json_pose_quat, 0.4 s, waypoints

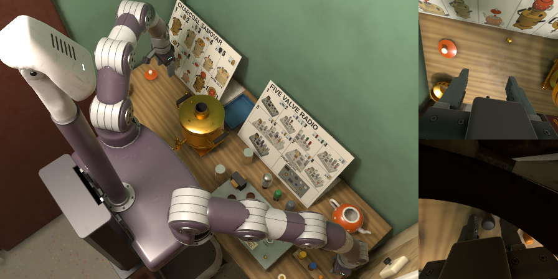R 418 -534 20, -1 1 -100, -86 -50 0, 38. L 403 460 183, 1 1 -100, 0 -100 -1, 66. Base. Camera -80 -465 1483, 28 37 -88, 78 -62 -2
{"right": {"position": [0.418, -0.534, 0.020], "rotation": [0.001, -0.867, 0.498, 0.006], "gripper": 0.038}, "left": {"position": [0.403, 0.460, 0.183], "rotation": [0.003, -1.000, 0.000, -0.005], "gripper": 0.066}, "base": [0.000, 0.000, 0.000]}

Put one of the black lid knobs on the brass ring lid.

{"right": {"position": [0.419, -0.534, 0.012], "rotation": [0.001, -0.867, 0.498, 0.005]}}
